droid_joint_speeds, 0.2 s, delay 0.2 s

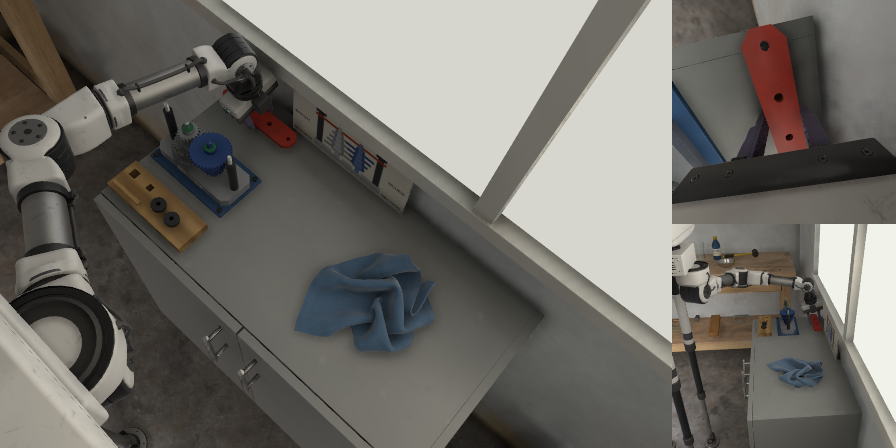R joints -71 82 95 81 -80 -72 77, 797 287 22, 22 0 -98, 98 2 22, 44. Torso joints 659. Base. Camera 292 -293 1081, 37 25 -90, 67 -73 7

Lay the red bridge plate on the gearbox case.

[-0.09, 0.03, 0.06, 0.13, -0.01, 0.04, -0.05, 0.69, 0.017, 0.000, 0.000, 0.00]
